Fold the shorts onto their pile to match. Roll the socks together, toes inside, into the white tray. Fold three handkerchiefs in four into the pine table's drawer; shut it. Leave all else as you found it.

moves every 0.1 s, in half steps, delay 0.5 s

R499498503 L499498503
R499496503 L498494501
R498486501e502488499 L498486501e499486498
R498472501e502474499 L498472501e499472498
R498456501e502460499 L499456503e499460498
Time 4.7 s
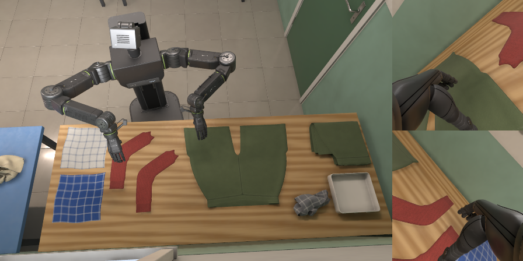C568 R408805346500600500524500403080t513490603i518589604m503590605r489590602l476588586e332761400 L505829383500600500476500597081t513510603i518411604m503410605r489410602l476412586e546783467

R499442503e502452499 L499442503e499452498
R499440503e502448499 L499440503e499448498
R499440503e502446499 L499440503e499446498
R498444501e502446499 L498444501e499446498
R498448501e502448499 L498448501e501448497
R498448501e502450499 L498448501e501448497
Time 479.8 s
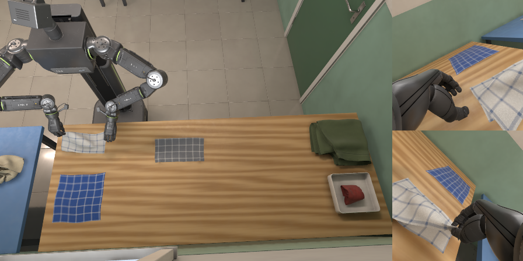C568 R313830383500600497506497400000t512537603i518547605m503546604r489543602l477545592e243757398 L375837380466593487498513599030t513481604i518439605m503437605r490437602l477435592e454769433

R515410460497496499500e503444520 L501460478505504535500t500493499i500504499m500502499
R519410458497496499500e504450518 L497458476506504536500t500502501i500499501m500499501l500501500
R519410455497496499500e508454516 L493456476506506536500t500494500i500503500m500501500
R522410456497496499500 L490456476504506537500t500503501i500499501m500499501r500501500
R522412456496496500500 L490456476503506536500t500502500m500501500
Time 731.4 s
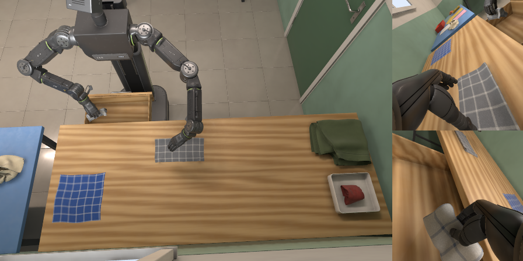C568 R345857428490599511567515427002t515535603i517551605m503549604r489547603l476547592e266795470 L477832366500600500593500538081t512510603i518411604m503410606r489409602l477415587e493774445

R510462489501460502500
R510462489503460501500
R510462489503462501500
R508464490501462502500
R508466490500462500500
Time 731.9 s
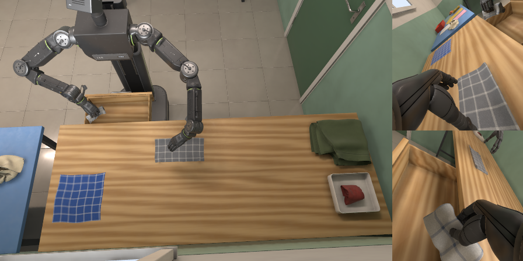C568 R346848424486599507587516453002t515535602i517551605m503549604r489547603l476547592e266789463 L477832366500600500593500538081t512510603i518411604m503410605r489409602l477415587e493774445

R509470488500460500500
R509472488500460500500
R508476486501460502500
R508478486501460502500
R508482483499460503500
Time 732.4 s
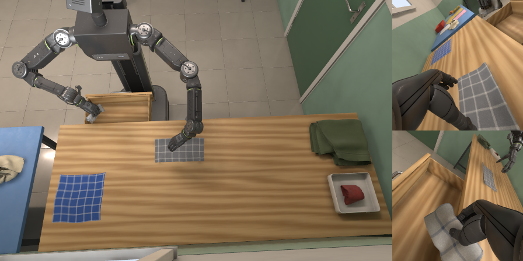C568 R348841422484599504596517477002t516535602i517551605m503549604r489547603l476547592e267788459 L477832366500600500593500538081t512510603i518411604m503410605r489409602l477415587e493774445

R508486483499460503500e524494459
R509488480499460503500e524484455
R509490476498460504500e524478452
R508490471498462504500e526474451
R507492470498462504500e529474452
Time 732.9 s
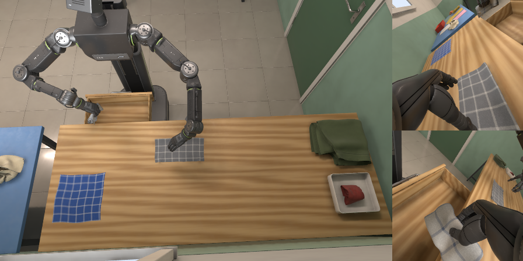C568 R350836418483598499598517509002t516535602i517551605m503549604r489547603l476547592e271787451 L477832366500600500593500538081t512510603i518411604m503410605r489409602l477415587e493774445

R509492469498460504500e531472451
R508492467498460504500e532470452
R508492467498460504500e534470453
R507492465498460504500e534468456
R506494468498460504500e537466456
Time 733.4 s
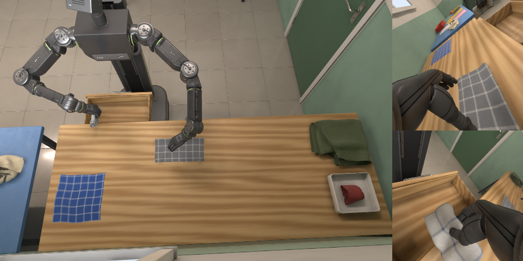C568 R352834412481598492591520536002t516535602i517551605m503549604r489547603l476547592e276783441 L477832366500600500593500538081t512510603i518411604m503410605r489409602l477415587e493774445

R506496468498458504500e538466458
R505496471496458505500e535470465
R504498472496458505500e536470466
R503500475495460503500e533470470
R501502476495460503500e533464470
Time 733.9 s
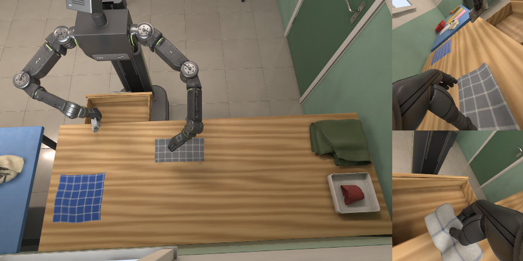C568 R354833405482597486578523559002t516535602i517551605m503549604r489547603l476547592e282778434 L477832366500600500593500538081t512510603i518411604m503410606r489409602l477415587e493774445

R501504476494460501500e534466472
R501506476494458501500e534468475
R501508476494456501500e535472476
R500510477494456501500e536476478
R501510478495458503500e535476481
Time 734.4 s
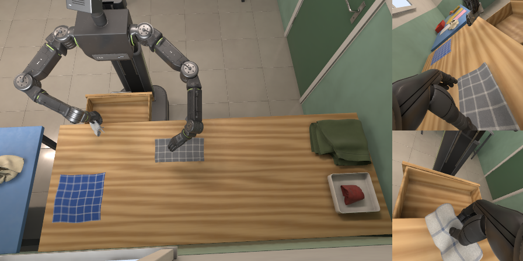C568 R355833399485597479556526579002t517535602i517551605m503549604r489546603l476547592e289771426 L477832366500600500593500538081t512510603i518411604m503410605r489409602l477415587e493774445

R500510481495458503500e535476481
R500512481494462501500e533472482
R499510484496466500500e531474486 Le497504495
R499506487496472500500e527476486
R498504489497478502500e521482489
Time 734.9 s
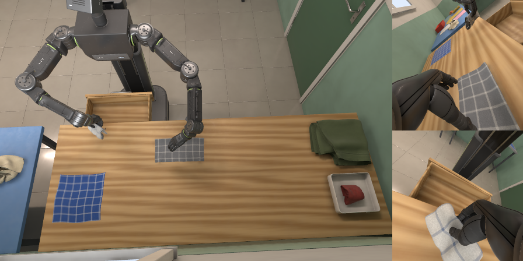C568 R356835392492595471526530592001t517536602i517551605m503549604r489546603l476547592e297764420 L477832366500600500593500538081t512510603i518411604m503410605r489409602l477415587e493774445

R499504494498486501500e515492493
hold
hold
hold
hold
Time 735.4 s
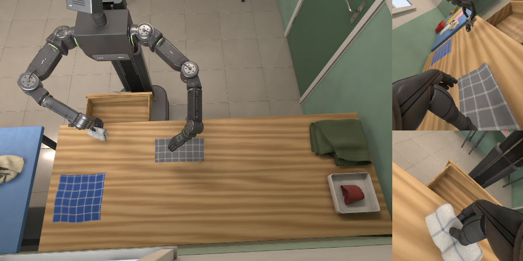C568 R357837389499594467504533594001t517536602i517551605m503549604r490546602l476547592e302759418 L477832366500600500593500538081t512510603i518411604m503410605r489409602l477415587e494774445

R498500513
R499500524497498499500e495488503
R498500534e497474502
R497500542497496499500
R496500547497496499500
R495500550496496500500
R497500551
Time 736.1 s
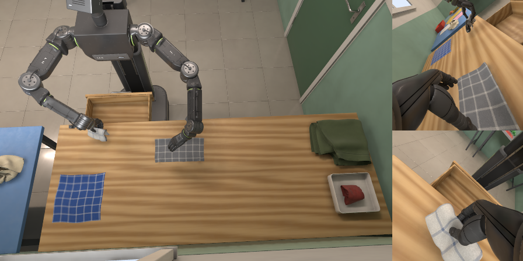C568 R357837388500594467500533594001t517536602i517551605m503549604r490546602l476547592e303758417 L477832366500600500593500538081t512510603i518411604m503410605r489409602l477415587e494774445

R497502551497496499500
R496504554496498498500
R495508557496498498500
R497512556496500500500
R496514554496500500500
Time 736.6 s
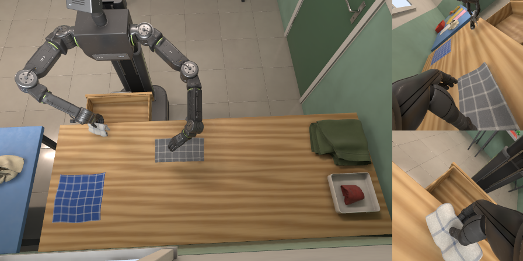C568 R356837396501593464497536593001t517536602i517551605m503549604r490546602l476547592e301754419 L477832366500600500593500538081t512510603i518411604m503410605r489409602l477415587e493774445

R498518543
R497522530
R498526515
R498530508503500501500
R499532503504500500500
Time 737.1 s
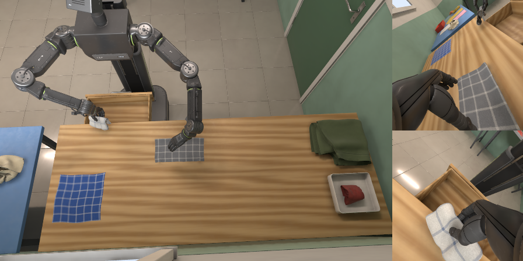C568 R356839407502592461496539592001t517536602i517551605m503549604r490546602l476547592e297753420 L477832366500600500593500538081t512510603i518411604m503410605r489409602l477415587e493774445

R499534503504500500500
R498532501506500499500
R497528499509500499500
R500524496514500501500
R499520491517500501500
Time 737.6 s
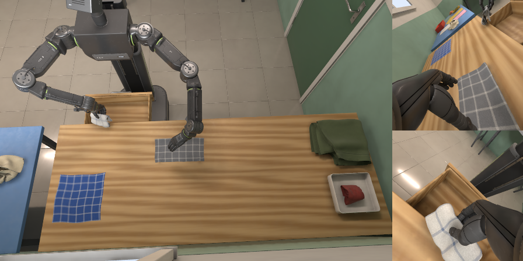C568 R355844413501592460496540592001t517536602i517551605m503549604r490546602l476547592e297757420 L477832366500600500593500538081t512510603i518411604m503410605r489409602l477415587e493774445

R500516488522500501500
R501514486523500500500
R499512484529500501500e530518488
R498512482532500502500e537520487
R498510482531500500500e535522488
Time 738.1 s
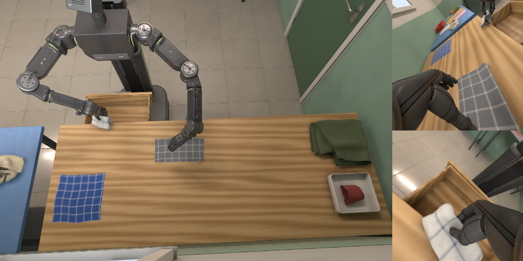C568 R355850413501594466496534594001t517536602i517551605m503549604r490546602l476547592e298761420 L477832366500600500593500538081t512510603i518411604m503410605r489409602l477415587e493774445

R501508486526500500500
R500504493516500499500
hold
hold
hold
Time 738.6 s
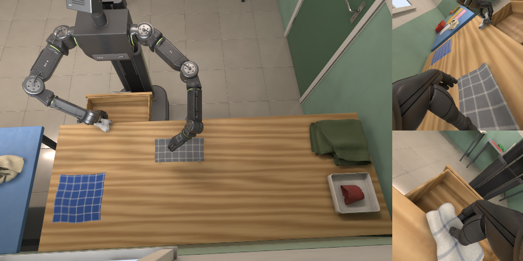C568 R356854410500599484496516599001t517536602i517551605m503549604r490546602l476547592e303766418 L477832366500600500593500538081t512510603i518411604m503410605r489409602l477415587e493774445

R498500501500500500500
R498500504503500501500e508496498
R498500504504500500500t497505499i500492498m500499500r500501500l500501500e510496496
R499500506507500500500t496496501i500497499m500502500r500505500l500505500
R499500506t496490503i501501500m500504501r500507500l501506500
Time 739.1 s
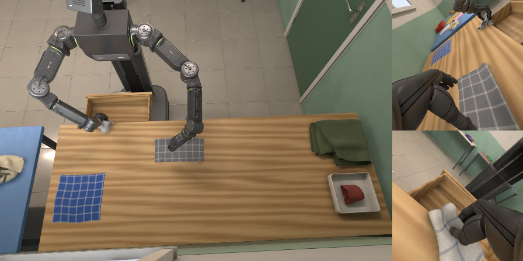C568 R356855409500600496496504600001t517537602i517552605m503549604r490546602l476547592e307769417 L477832366500600500593500538081t512510603i518411604m503410605r489409602l477415587e494774445

R498500508507500500500t496489502l500506500
R498500508507500500500t496487502i501504500m500505501r500506500l500507500
R498500508507500500500i500502500m500502500r500502500l500504500e514500496
R498500508507500500500t498488500i500505500m500505500r500505500l500505500
R498500508507500500500t498492500i500502500m500502500r500502500l500502500
R498500508t499491499i500505500m500505500r500505500l500505500
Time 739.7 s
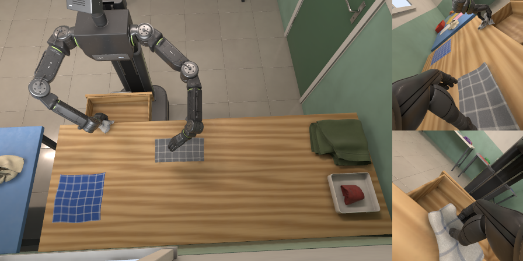C568 R356855409500600500496500600007t515532603i518552605m503551605r490551602l477552592e308768416 L477832366500600500593500538081t512510603i518411604m503410605r489409602l477415587e494774445

R498500508504500500500t500495500i500503500l500503500
R498500508504500500500t500493500i500505500m500505500r500505500l500506500
R498500508504500500500t501495500i500504500m500504500r500504500
R498498508504500500500t501494500i500505500m500505500r500505500l500505500
R498498508504500500500e511498495
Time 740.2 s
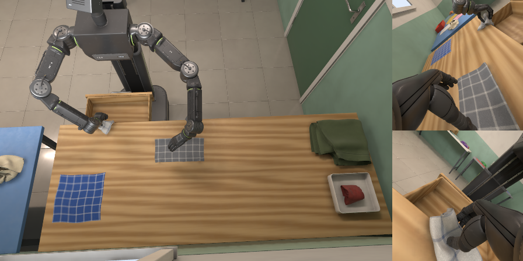C568 R356855411500600505496495600025t511518604i518556605m503556605r489557602l477558592e309768416 L477832366500600500593500538081t512510603i518411604m503410605r489409602l477415587e493773445

R498498508504500500500t502494500i500505500m500505500r500505500l500505500
R498498508504500500500
R499498510504500500500t502495499i500505500m500505500r500505500l500505500
R498498508504500500500t501496500
R498498508504500500500t501495500i500504500m500504500r500504500l500504500
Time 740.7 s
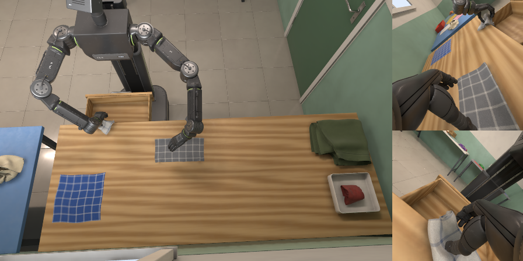C568 R356855412500600508496492600038t511511604i518562605m503562605r489563602l477565592e309769416 L477832366500600500593500538081t512510603i518411604m503410605r489409602l477415587e493773445

R498498508t500496500i500504500m500504500r500504500l501504500
R497498507503500501500t500496500i500505500m500505500r500505500l501501500
R499500506503500501500l501502499
R498500504
Rt501500500
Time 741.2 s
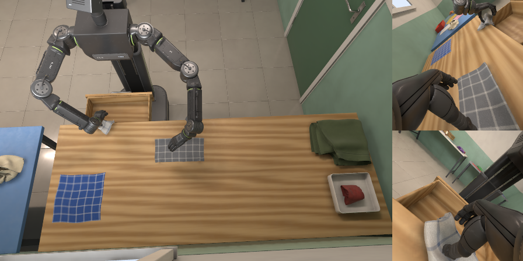C568 R356854414500599511496489599051t513505604i518569605m503569605r489569602l476571592e310768416 L477832366500600500593500538081t512510603i518411604m503410605r489409602l477415587e493773445

Rl499503499
Rt500501501
Rt500502501l499503499
Rt500503501
hold
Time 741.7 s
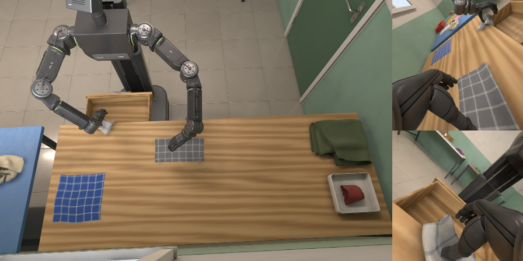C568 R356854415499599513496487599061t513501604i518574605m503574605r489575602l478573592e310769416 L477832366500600500593500538081t512510603i518411604m503410605r489409602l477415587e493773445

Rt500503500
Rt501504500
R498502501497500499500
R498504501496500500500
R499504498494500499500
R498504497494500499500t500502500
R498504492494500499500
R499504487496500500500
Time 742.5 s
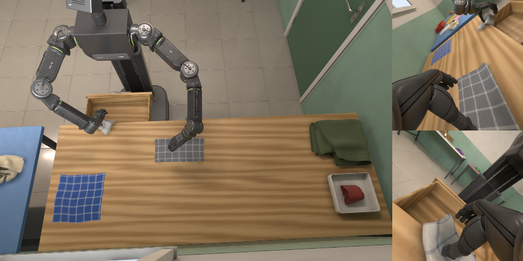C568 R356854415499599513496487599058t513504605i518574605m503574605r489575602l477574592e310769416 L477832366500600500593500538081t512510603i518411604m503410605r489409602l477415587e493773445

R498504482496500500500t500499500
R501504478t500497500
R499504475497500499500t500496500
R500504474497500499500t500495500
R498504473497500499500t500494500
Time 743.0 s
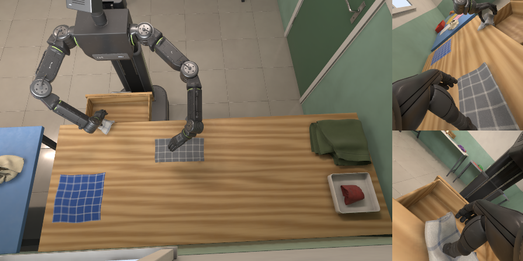C568 R356855413500600509496491600054t513508605i518574605m503575605r489575602l477574592e309768416 L477832366500600500593500538081t512510603i518411604m503410605r489409602l477415587e493773445

R499502475497498499500t500494500e516504495
R499502479t500493500e514502496
R499502484e514502496
Rt500495500e511502498 L498498501
R498502497500500500500
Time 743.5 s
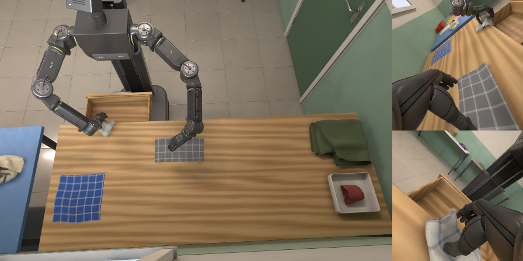C568 R356855408500600506496494600054t513508604i518574605m503575605r489575602l477574592e311769416 L477832366500600500593500538081t512510603i518411604m503410605r489409602l477415587e493773445

hold
Rt501504500i499497500m501499500r500495500l500497500
Rt501512500i499494500m501497500r500494500l500496500
Rt501518499i499491500m500495500l500497500
R498502501500500500500i500492500m500495500r500496500l499499499
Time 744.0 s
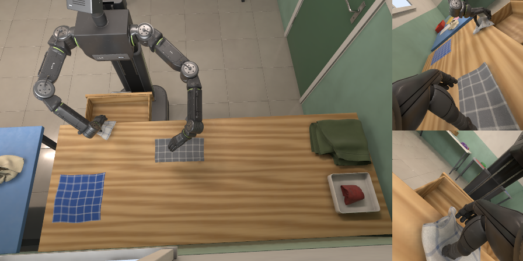C568 R356855405500600505496495600059t512503605i518574605m503575605r489575602l477575592e313769415 L477832366500600500593500538081t512510603i518411604m503410605r489409602l477415587e493774445

Rt500498500i500502500m500499500r500498500l499498499
Rt500487500i501508500m500504500r500506500l499508498
Rt500484500
R497502502t500485499
Rt500490499
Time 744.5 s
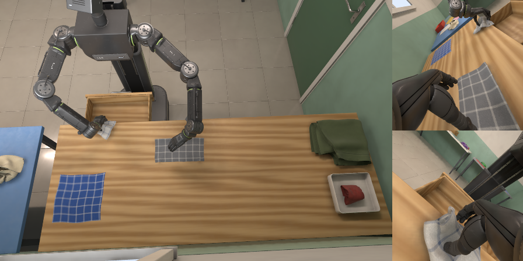C568 R356855404500600505496495600044t513513605i517568605m503571605r489569602l478568593e313769415 L477832366500600500593500538081t512510603i518411604m503410605r489409602l477415587e493774445

Rt500493499
Rt500496500
Rt500499500
Rt500501500
Rt500502500
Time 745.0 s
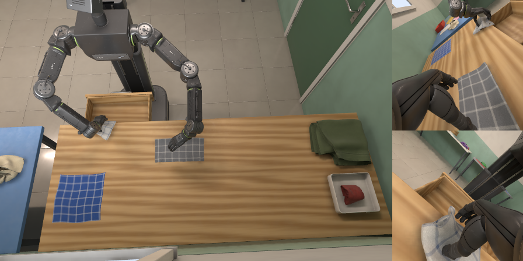C568 R356855404500600505496495600059t513502604i518574605m503574605r489575603l477575592e313769415 L477832366500600500593500538081t512510603i518411604m503410605r489409602l477415587e493774445

R498498501t500503501
R499494503497502499500t500504501
R499486503493502500500t500504501
R498480504488504500500t500504500
R498474504488504500500
R498474504487504498500
R499476503490510499500
R499478503493524500500
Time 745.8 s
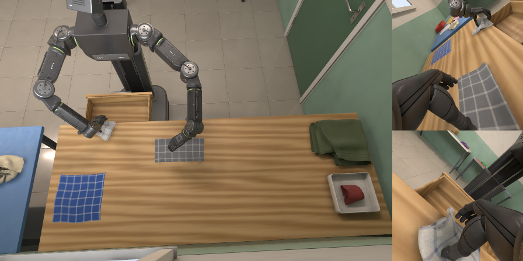C568 R356854404500600503496497600059t513502605i518574605m503574605r489575602l477576591e312768415 L477832366500600500593500538081t512510603i518411604m503410605r489409602l477415587e493774445

R498480501496536500500t500501500i500499500r500499500e478482506
R498480501497544499500
R497482499498546501500m500499500
R498484501498546501500
R499482498498544501500l500499500
